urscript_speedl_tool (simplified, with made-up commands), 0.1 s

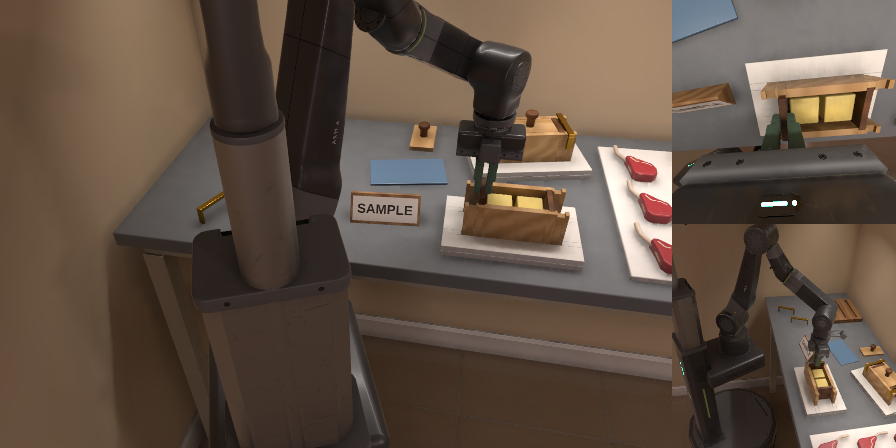R 245 593 834, 0 100 1, 97 0 -23, 9. Base. Camera 704, -3 63 78, 100 4 0

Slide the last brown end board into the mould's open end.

speedl(in_tool([0.001, 0.008, 0.024, 0.00, 0.00, 0.00]), a=5)
rq_move(255)
set_base([0.000, 0.000, 0.00])
